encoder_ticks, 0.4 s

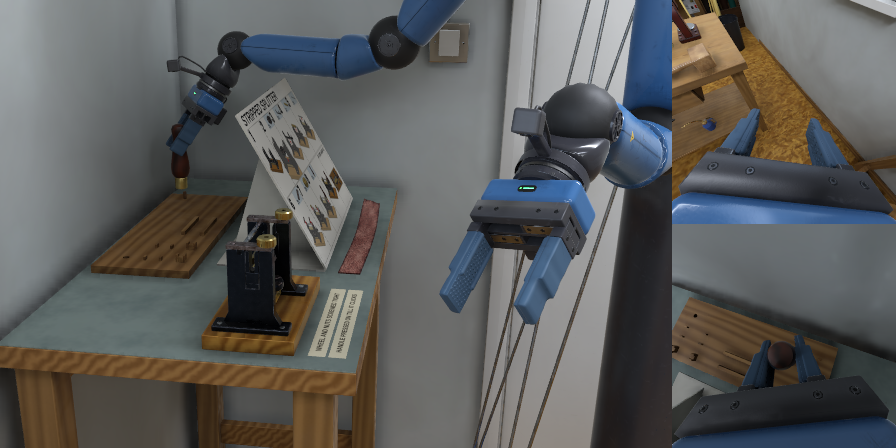R joints 29 32 60 22 -64 136, 680 -461 148, 57 7 -82, 17 -99 3, 31. L joints 42 -9 119 0 -55 167, 432 532 231, 61 55 -57, 55 -81 -18, 66. Torso joints 845. Base. Camera 701 1121 514, -20 -92 -32, -98 21 1
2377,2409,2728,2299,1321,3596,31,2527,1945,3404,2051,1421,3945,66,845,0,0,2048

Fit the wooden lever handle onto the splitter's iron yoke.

2262,2343,2874,2230,1285,3712,0,2528,1945,3404,2052,1421,3945,66,845,0,0,2048
